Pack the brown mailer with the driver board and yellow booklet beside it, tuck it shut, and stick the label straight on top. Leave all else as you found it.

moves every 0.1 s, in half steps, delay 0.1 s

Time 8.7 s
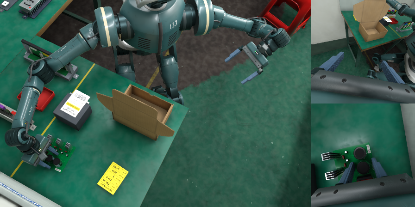C564 R412792319535593486462500407047e398751401 L599742404430560461451500587110e643758481

R500500500500500500461
hold
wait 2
R500494500
R500482500
R499458502
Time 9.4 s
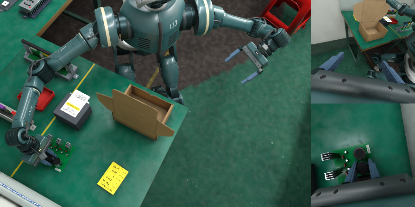C564 R412792319534593486462500407029e398751401 L599742404430560461451500587110e643758481

R499434504500504500500
R499410512503514499500
R500394522504524498500
R500388529506530499500
R502390533504532501500
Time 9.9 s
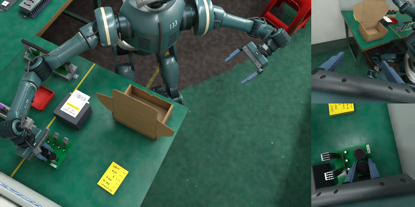C564 R412774321533593484454501411029e396745402 L599742404430560461451500587110e643758481

R511398541504532501500
R522404553504530501500
R534416564506528499500
R544426571504526501500
R551436578503524499500
